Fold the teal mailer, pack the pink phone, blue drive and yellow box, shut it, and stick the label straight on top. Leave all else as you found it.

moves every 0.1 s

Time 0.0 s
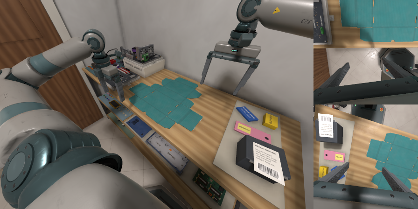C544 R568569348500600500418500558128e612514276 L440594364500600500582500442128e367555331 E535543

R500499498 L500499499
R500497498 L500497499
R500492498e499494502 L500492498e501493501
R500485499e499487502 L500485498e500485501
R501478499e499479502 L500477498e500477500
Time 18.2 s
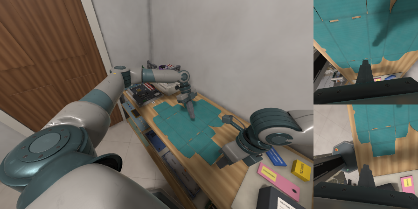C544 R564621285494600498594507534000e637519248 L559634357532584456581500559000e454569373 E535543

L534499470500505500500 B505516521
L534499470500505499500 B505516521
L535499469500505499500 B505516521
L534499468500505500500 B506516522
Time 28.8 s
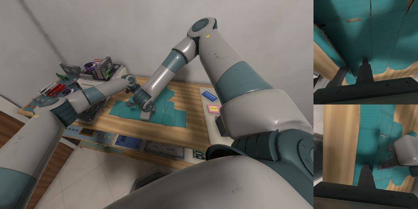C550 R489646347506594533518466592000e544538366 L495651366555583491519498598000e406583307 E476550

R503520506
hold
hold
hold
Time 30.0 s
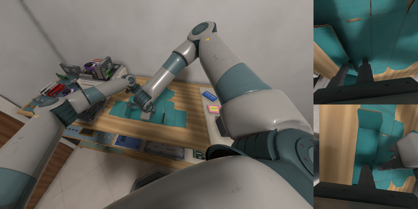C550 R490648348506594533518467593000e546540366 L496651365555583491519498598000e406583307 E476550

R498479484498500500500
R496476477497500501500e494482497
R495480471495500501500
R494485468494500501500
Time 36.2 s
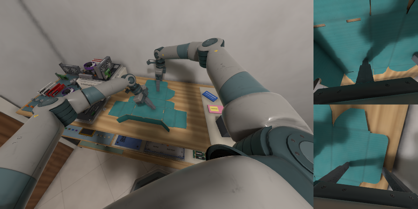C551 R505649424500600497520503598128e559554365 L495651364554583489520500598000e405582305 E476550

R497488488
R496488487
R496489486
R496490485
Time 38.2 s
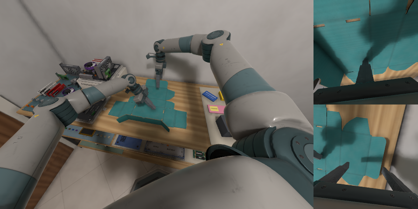C551 R505639423499600494519506598128e561547365 L496651364554583489520500598000e406582306 E476550

R502529511
R501528504
R500519498
R499509495
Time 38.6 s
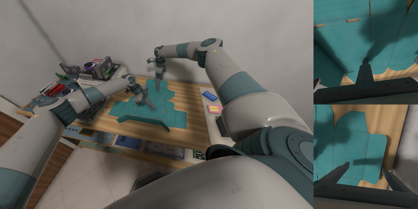C551 R505648424500600494519506598128e557554366 L496651364554583489520500598000e406582306 E476550

R498501490
R497498487
R498498489
R499500491
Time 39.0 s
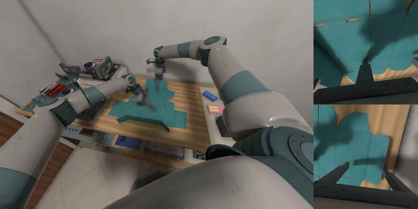C551 R505647422500600496519504598128e560552366 L495651364554583489520500598000e406582306 E476550

R499500491
R498497490
R498494487e499494500
R497492485
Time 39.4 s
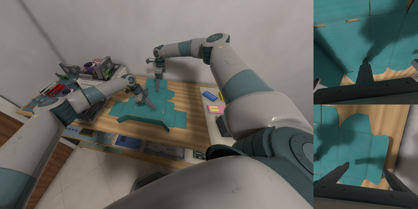C551 R504644420500600497519503598128e562549365 L495651364554583489520500598000e406582306 E476550

R497492483
R497494482
R497498481
R497500482
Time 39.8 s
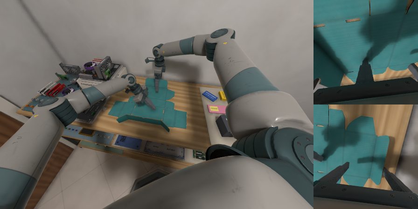C551 R503641415499600497520503598128e564545365 L495650364554583489520500598000e406582306 E476550

R498502486
hold
hold
hold
hold
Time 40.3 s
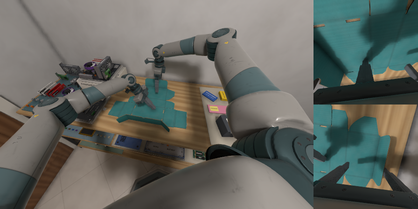C551 R503641413499600496519504598128e565545365 L495650364554583489520500598000e406582306 E476550

R498499491
R497498486
R497503487500500500500
R499509493501500500484
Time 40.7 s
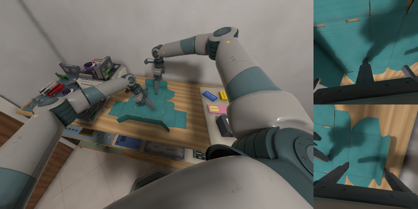C551 R502641410500600496520504598128e566544365 L495651364554583489520500598000e406582306 E476550

R501513503501500500500
R503514511502500499469
R504511516
R504508516501500499469
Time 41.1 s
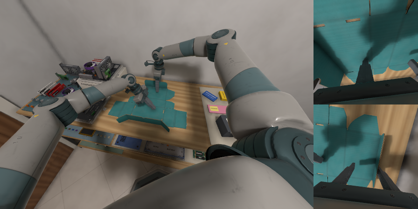C551 R503645414500600499520501598084e565546365 L495651364554583489520500598000e406582306 E476550

R504505518501500500500
R503503517500500500468
R503502516
R503502512499500500475
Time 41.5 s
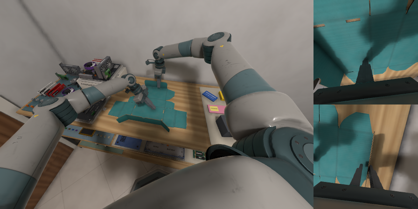C551 R504646421500600500520500598024e562549365 L495650364554583489520500598000e406582306 E476550

R502501507
hold
hold
hold
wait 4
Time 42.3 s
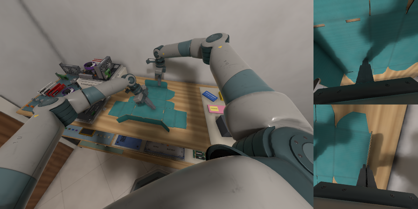C551 R505645423500600501520499598002e562549366 L496651364554583489520500598000e406582306 E476550

R500501499 L502502499
R501500500 L499491498500500500540e497493501
L484486494499500496540
L467484489499500491535
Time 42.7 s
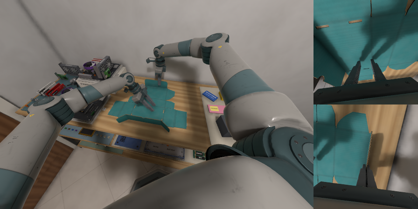C551 R505645422500600499520501598002e561549364 L492647362556582488520501598044e403581304 E476550

L453489485498500487500
R500500498 L450494483497500485500
L450498483497500485500
L451499483497500486500e468519470
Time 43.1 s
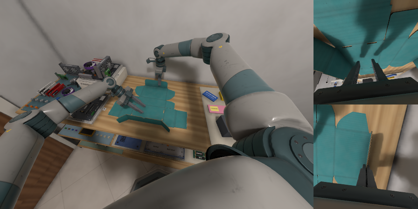C551 R505645422500600499520501598002e562549365 L475646357570570486519500598044e387587294 E476550

L450499483497501486500
L453500484497501487500
L468511488498501491500
L485521494
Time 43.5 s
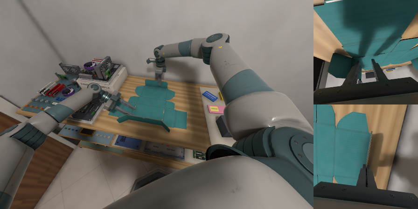C551 R506645423500600499520501598002e562549365 L460648352579559484520500598044e378594284 E476550

L497519498
R501496499 L501510499500500500500
R500479497
R499458495499500500500
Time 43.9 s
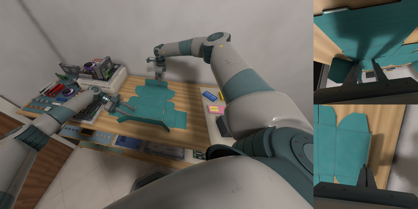C551 R505642422500600499520500598002e562548365 L460650352580557484520500598044e379596283 E476550

R497444489
R496441483498500500500
R495443477e509465494
R493445471498500500500
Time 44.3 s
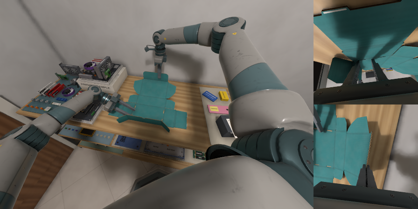C551 R504621416500600498520502598002e567536363 L460650352580557484520500598044e379597283 E476550

R492449465
R491453460
R490458455
R489463451
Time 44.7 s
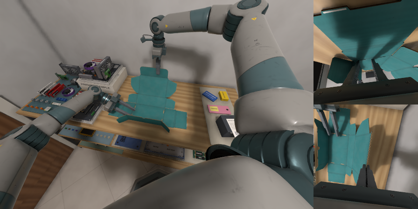C551 R501604402500600498520502598002e572524360 L460650352580557484520500598044e379597284 E476550

R488469447
R487475444e506480492
R486482442500500500500e504480492
R486488440502500499500e501480492
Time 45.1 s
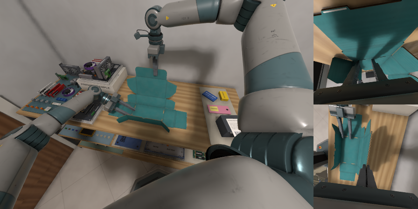C551 R497594383500600501521499598002e576515356 L460650353580557484520500598044e379597284 E476550

R486495438503500499500e497483494
R485501438503499499500e492485495
R486508439504499499500
R486514441505500499500
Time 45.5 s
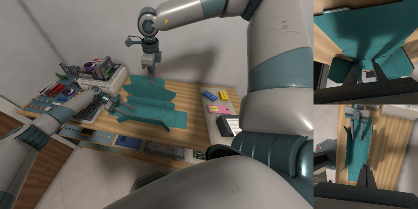C551 R493593362502600508520492598002e575507354 L460650353580557484520500598044e379597284 E476550

R486520443506500498500
R487525445507500498500
R487531448507499498500e450492502
R488536450507500498500
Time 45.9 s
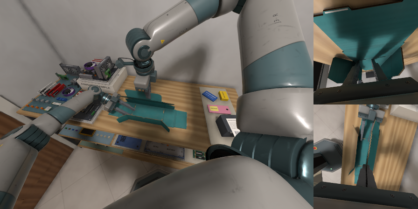C550 R489601342503598518520481596002e563503353 L460650353580557484520500598044e379597285 E476550

R489540454507500498500
R489544457507500497500
R490548461507500497500
R491549466506500497500
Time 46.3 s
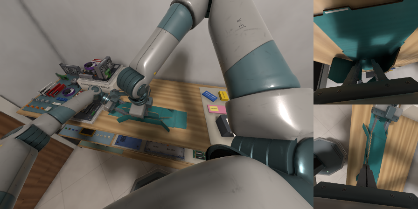C550 R486616326505596528520471594002e539505354 L460650353580557484520500598044e379597285 E476550

R494535478e448523500
hold
R499506497499500499500
hold
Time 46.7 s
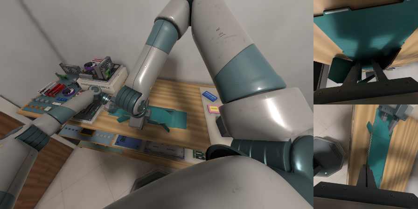C551 R485622322506595531519468593002e526510353 L460650353580557484520500598044e380597284 E476550

hold
hold
R498502499 L499508498
R497502499 L497508498 B500499498
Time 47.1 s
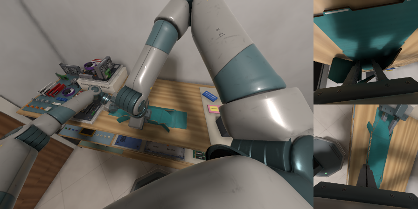C551 R485622322506595531519468593002e526510353 L460650353580557484520500598044e379597284 E476550

R494502498499499499500 L494508497500499502500 B499499496
R491502498 L491508496500498502500 B499498494
R488502497499498499500 L487508495 B499497491
R485502497498498499500 L484508494500497503500 B499495489
